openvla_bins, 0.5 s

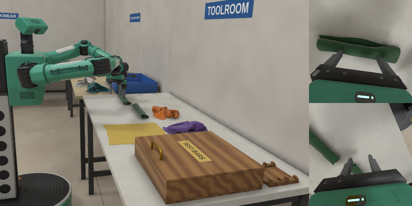R -265 -71 1993, -4 97 25, -98 -8 16, 50. L -239 -56 2194, -3 97 24, 28 24 -93, 110. Base. Camera 1378, 4 -97 -24

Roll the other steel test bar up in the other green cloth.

128 128 128 128 128 128 115 147 127 133 128 128 128 255 128 128 128
